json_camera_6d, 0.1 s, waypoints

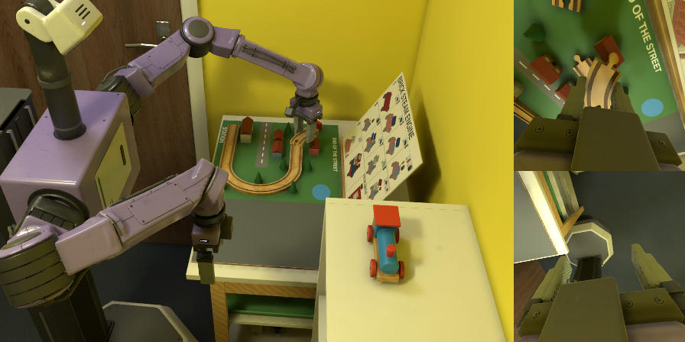R -93 181 1154, 1 76 65, -11 65 -75, 94. L 149 -115 1745, 1 76 65, 67 48 -57, 40. Base. Camera 1882, -1 -76 -65
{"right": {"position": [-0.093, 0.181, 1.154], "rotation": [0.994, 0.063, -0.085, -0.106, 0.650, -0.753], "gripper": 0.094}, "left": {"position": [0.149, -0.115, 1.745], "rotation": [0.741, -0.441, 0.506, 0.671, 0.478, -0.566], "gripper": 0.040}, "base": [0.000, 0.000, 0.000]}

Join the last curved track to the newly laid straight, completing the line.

{"right": {"position": [-0.092, 0.181, 1.154], "rotation": [0.994, 0.063, -0.085, -0.106, 0.650, -0.753], "gripper": 0.094}, "left": {"position": [0.149, -0.145, 1.811], "rotation": [0.583, -0.534, 0.613, 0.813, 0.374, -0.447], "gripper": 0.028}, "base": [0.000, 0.000, 0.000]}
